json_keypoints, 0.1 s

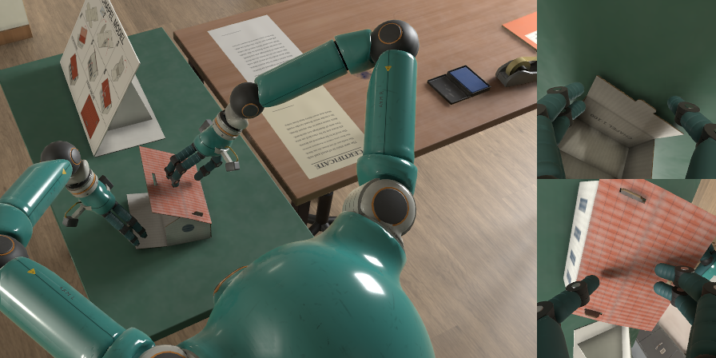R 477 -136 975, 27 50 -82, 1 85 52, 61, tips 0 -39 143, 12 39 143, -12 39 143. L 520 12 892, -24 -30 -92, 97 1 -25, 95, tips 0 56 145, 12 -55 146, -12 -56 147. Base. Camera -263 407 1993, 45 -49 -75, -70 -71 5
{"right": {"points": [444.7, -196.3, 1073.8, 476.9, -170.9, 953.9, 477.9, -101.8, 996.2], "thumb": [0.0, -39.4, 142.7], "index": [11.5, 38.8, 143.1], "middle": [-11.5, 38.6, 143.1]}, "left": {"points": [548.0, 48.5, 1002.9, 575.4, 12.9, 877.7, 464.1, 11.2, 906.6], "thumb": [0.0, 56.4, 145.1], "index": [11.5, -55.4, 146.4], "middle": [-11.5, -56.0, 146.6]}, "base": [0.0, 0.0, 0.000]}

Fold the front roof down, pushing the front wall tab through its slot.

{"right": {"points": [447.6, -190.6, 1073.1, 466.7, -164.1, 950.0, 494.2, -98.8, 998.1], "thumb": [0.0, -42.0, 142.1], "index": [11.5, 40.8, 142.9], "middle": [-11.5, 41.0, 142.9]}, "left": {"points": [532.1, 40.1, 1000.9, 567.7, 9.4, 876.4, 457.7, 39.4, 890.6], "thumb": [0.0, 56.7, 144.8], "index": [11.5, -56.0, 146.4], "middle": [-11.5, -55.7, 146.1]}, "base": [0.1, 0.0, 0.000]}
